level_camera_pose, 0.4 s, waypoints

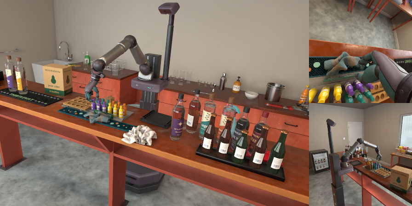R -360 538 1386, 28 94 19, -78 34 -52, 17, tips 15 31 125, 23 62 126, 6 62 126, -10 40 66, -21 39 59. Base. Camera 674, 3 35 93, 100 -9 0
R410634597528594519422534448017t500500500i500500500m500500500r500500500l500500500 B500500500

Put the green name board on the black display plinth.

R416635594529594519421534449016r500499500l500499501 B500501500
